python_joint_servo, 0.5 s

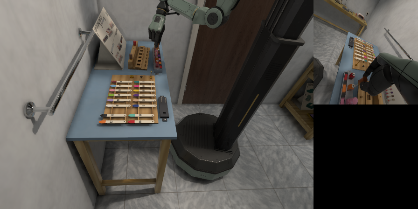R joints 30 11 88 37 -107 -98, 490 -110 927, 2 0 -100, 24 97 0, 5, tips 20 39 148, 22 73 150, 8 55 75, -13 52 67. Torso joints 816. Base. Camera 328 937 1415, 9 -71 -69, -98 -18 6
arm.servo_j([0.530, 0.198, 1.536, 0.651, -1.861, -1.715])
arm.gripper.move(0.005)
arm.move_thumb(0.020, 0.039, 0.148)
arm.move_index(0.022, 0.073, 0.150)
arm.move_middle(0.008, 0.055, 0.075)
arm.move_ring(-0.013, 0.052, 0.067)
torso.move(0.816)
base.move(0.000, 0.000, 0.000)

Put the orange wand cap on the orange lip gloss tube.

arm.servo_j([0.521, 0.224, 1.490, 0.638, -1.904, -1.768])
arm.gripper.move(0.000)
arm.move_thumb(0.021, 0.051, 0.145)
arm.move_index(0.023, 0.061, 0.147)
